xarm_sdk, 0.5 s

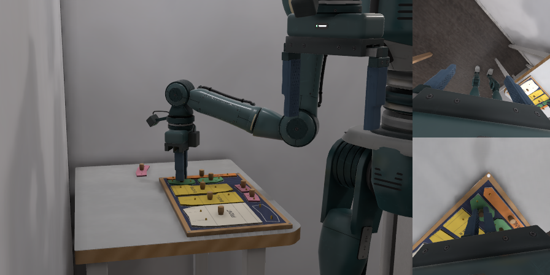R 226 -478 32, -1 0 -100, -85 -52 0, 12. L 517 169 307, 0 0 -100, 0 -100 0, 110. Base. Camera 1091 579 423, -65 -73 -21, -74 67 0
right.set_servo_cartesian([225.6, -478.0, 32.4, 179.7, 0.3, -58.4])
right.set_gripper_position(90)
left.set_servo_cartesian([517.0, 169.2, 306.7, 180.0, 0.0, 0.1])
left.set_gripper_position(850)
base.move(0.0, 0.0, 0.0)

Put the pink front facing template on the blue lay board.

right.set_servo_cartesian([225.7, -478.1, 32.6, 179.7, 0.2, -58.3])
right.set_gripper_position(229)
